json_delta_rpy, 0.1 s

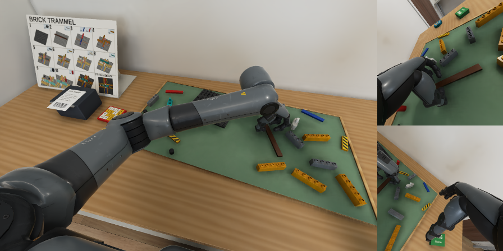R 483 -402 211, 0 0 -100, 100 0 0, 96, tips 17 -13 122, 29 106 123, 6 107 125, -18 107 121. L 571 -162 17, 0 0 -100, -44 90 0, 15, tips 17 -25 108, 26 -68 109, 6 -43 75, -13 -41 67. Base. Camera 127 19 456, 66 16 -73, 24 -97 0

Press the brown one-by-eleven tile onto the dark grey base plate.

{"left": {"position": {"x": 0.6, "y": -0.9, "z": -1.3}}}
